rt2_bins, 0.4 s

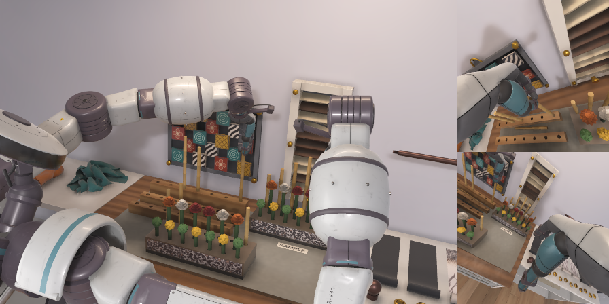R 488 -627 370, 0 0 -100, 100 0 0, 119, tips 21 -14 152, 30 130 154, 6 130 155. L 885 -276 266, 0 0 -100, -97 -25 0, 0, tips 23 -51 151, 31 -68 150, 6 -71 149. Base. Camera -540 -725 860, 87 31 -38, 36 -93 5

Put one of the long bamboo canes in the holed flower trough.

0 128 128 128 128 128 128 0 128 128 128 128 128 128 128 128 128 107 134 176 128 128 131 255 128 128 128 128 128 128 128 128 128 128 128 128
